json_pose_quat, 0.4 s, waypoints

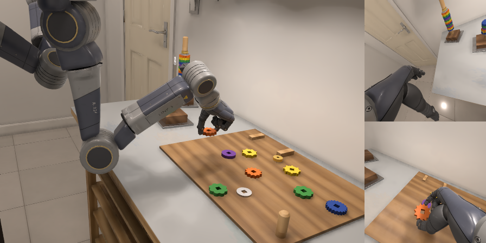R 386 -444 112, 20 30 -93, 82 -57 0, 27, tips 15 17 124, 15 75 125, 6 43 66, -9 39 59, -21 39 53. L 489 163 240, 0 0 -100, -100 0 0, 96, tips 15 12 123, 21 -106 124, 4 -106 125, -13 -107 122, -28 -104 102. Base. Camera -504 -727 501, 86 36 -37, 40 -91 5
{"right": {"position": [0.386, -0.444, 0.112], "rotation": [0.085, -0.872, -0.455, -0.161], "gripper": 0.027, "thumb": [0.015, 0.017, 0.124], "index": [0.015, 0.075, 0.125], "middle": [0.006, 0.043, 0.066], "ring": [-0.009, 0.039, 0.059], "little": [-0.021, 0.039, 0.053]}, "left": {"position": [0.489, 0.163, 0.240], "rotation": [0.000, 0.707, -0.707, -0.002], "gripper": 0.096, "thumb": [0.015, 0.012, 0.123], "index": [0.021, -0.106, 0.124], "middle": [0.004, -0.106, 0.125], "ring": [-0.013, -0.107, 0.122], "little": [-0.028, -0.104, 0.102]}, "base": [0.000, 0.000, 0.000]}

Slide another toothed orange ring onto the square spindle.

{"right": {"position": [0.447, -0.387, 0.171], "rotation": [0.081, -0.888, -0.421, -0.165], "gripper": 0.012, "thumb": [0.016, 0.031, 0.122], "index": [0.016, 0.060, 0.122], "middle": [0.006, 0.044, 0.063], "ring": [-0.010, 0.041, 0.057], "little": [-0.021, 0.041, 0.051]}, "left": {"rotation": [0.000, 0.707, -0.707, -0.001]}}
